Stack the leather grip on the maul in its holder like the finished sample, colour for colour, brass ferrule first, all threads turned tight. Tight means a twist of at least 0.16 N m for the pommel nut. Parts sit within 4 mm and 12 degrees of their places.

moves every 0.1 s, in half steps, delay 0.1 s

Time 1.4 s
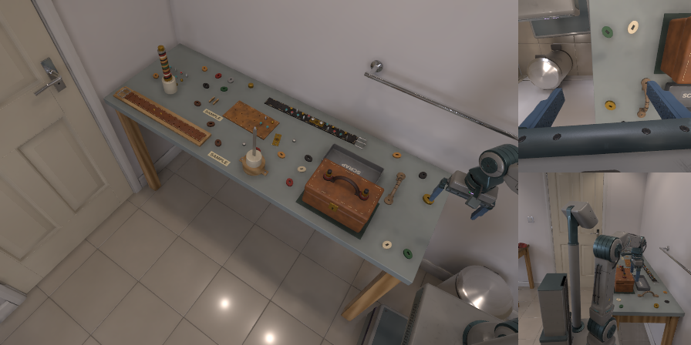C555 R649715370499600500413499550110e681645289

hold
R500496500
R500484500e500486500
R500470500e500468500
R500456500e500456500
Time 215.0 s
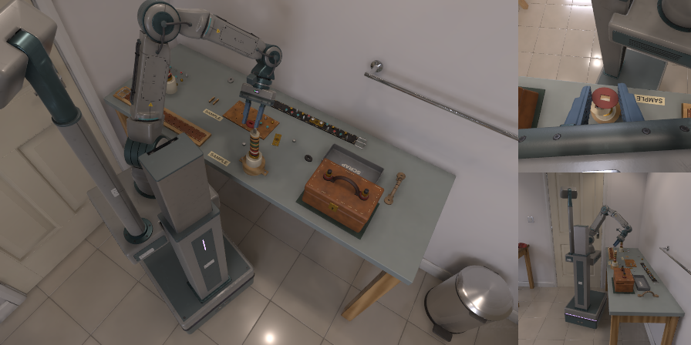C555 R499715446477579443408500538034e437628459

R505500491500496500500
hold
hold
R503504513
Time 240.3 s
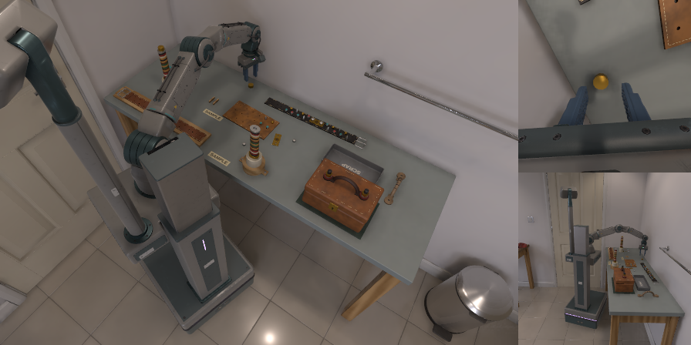C555 R499764569501600499424500435044e452680498

hold
hold
R501524504
R499546504
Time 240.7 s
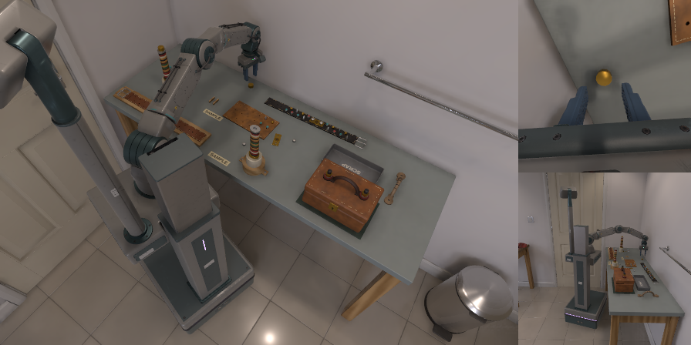C555 R499765570501600501425501434044e453681499

R499564502
R504560501
R506550502
R504536501495500503500
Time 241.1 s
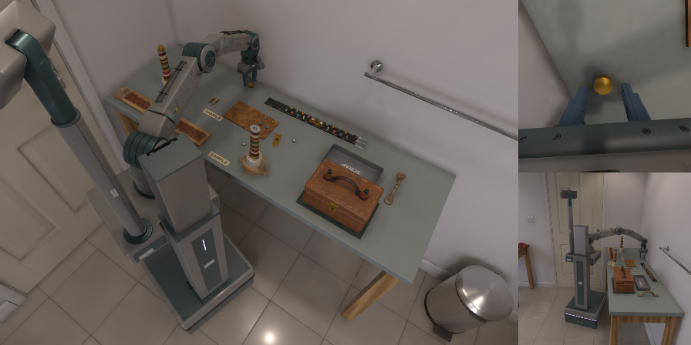C555 R498775571502600502425503434044e453686500

R504522501
R502516499493500504474
R502510499
hold
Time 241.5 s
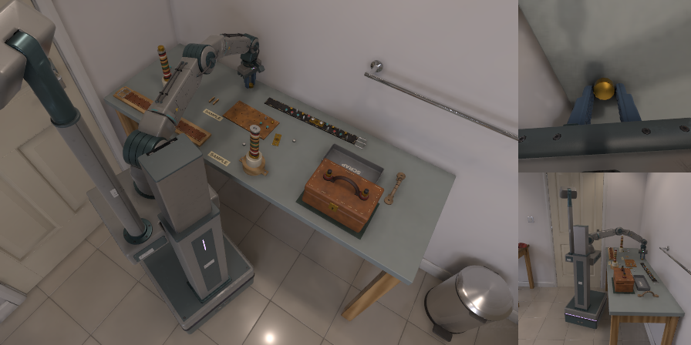C555 R498778571502600503426503433026e453688500

R502508499493502504500
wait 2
R503482497493502504490
R504456493493500504500e497488497
R505434468498494501500
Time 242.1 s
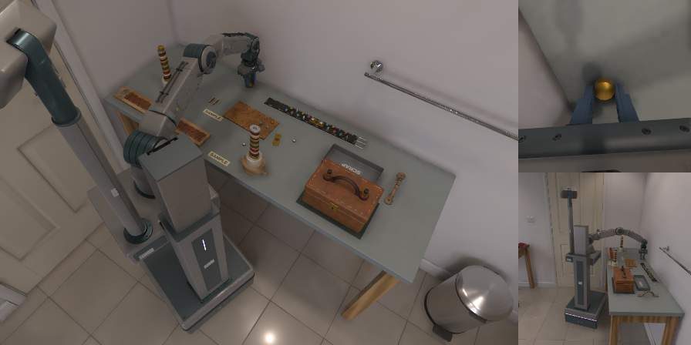C555 R498776570500600500426500433026e454688500

R504424439500488500500
R500436407499484502500
R497448398498480501500
R494450391498476501500
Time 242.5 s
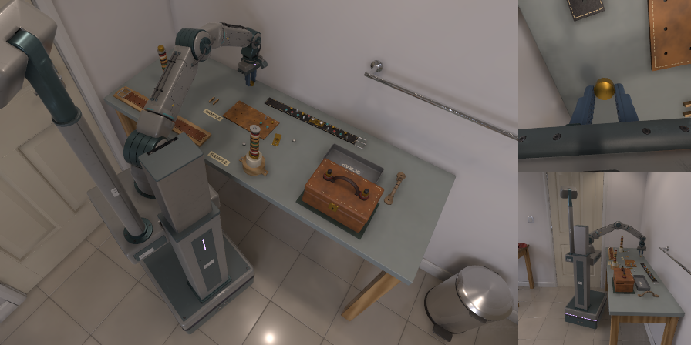C555 R499763557500600501432500427026e451670495

R494450391498476501500
R497452389499476502500
R496452391500478500500
R497452389498478499500
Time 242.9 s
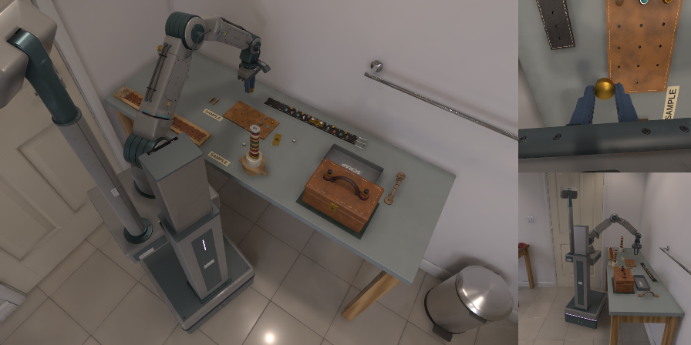C555 R498754535500600501445500416026e449649481

R496452391498478501500
R498452392498478501500
R498452392499476502500
R496452393499476502500
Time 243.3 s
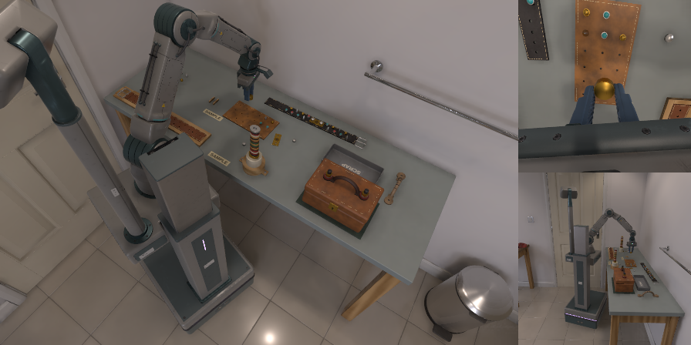C555 R497744513500600500460500409026e447634465

R498452392499478502500
R498452392498478499500
R496454391498478499500
R496454393499478502500
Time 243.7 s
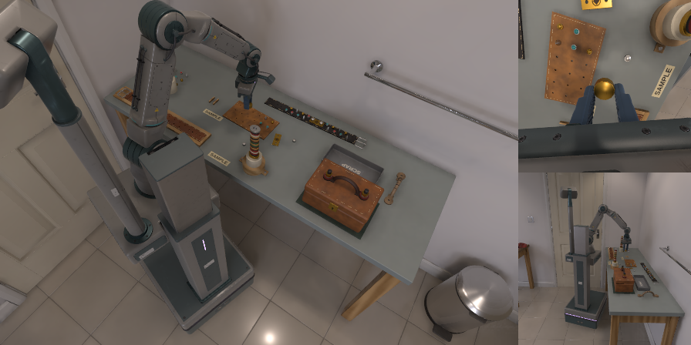C555 R496734491500600500475500403026e442624447

R498452394499478502500
R498452394499476502500
R495454395500476500500
R496456399500478500500
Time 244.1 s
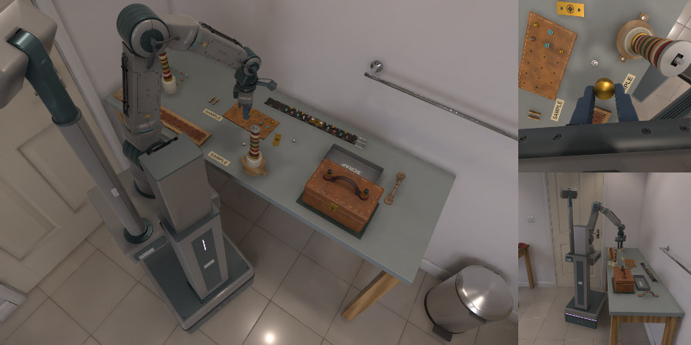C555 R495724469500600501492500400026e435617431

R497460410498482499500
R500470432498486501500
R499480456499490502500
R499490479
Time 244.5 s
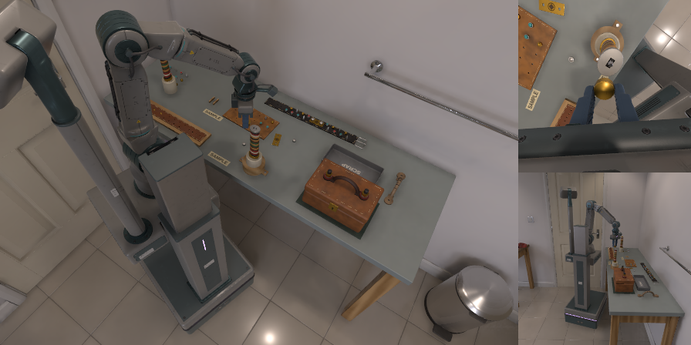C555 R495717452500600500504500400026e427615419

hold
hold
hold
hold
